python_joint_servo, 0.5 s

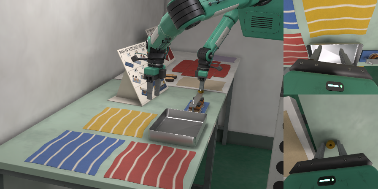R joints 67 60 -125 102 -124 41 -126, 394 -386 14, 1 0 -100, -15 99 0, 41. L joints 64 66 -100 118 -117 66 -126, 421 333 150, 0 0 -100, -8 -100 0, 61. Torso joints 843. Base. Camera -164 1933 614, 36 -90 -26, -92 -38 6
right.servo_j([1.161, 1.049, -2.179, 1.788, -2.172, 0.720, -2.204])
right.gripper.move(0.041)
left.servo_j([1.108, 1.159, -1.746, 2.056, -2.048, 1.145, -2.202])
left.gripper.move(0.061)
torso.move(0.843)
base.move(0.000, 0.000, 0.000)

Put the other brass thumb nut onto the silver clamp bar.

right.servo_j([1.158, 1.050, -2.176, 1.792, -2.190, 0.722, -2.190])
right.gripper.move(0.012)
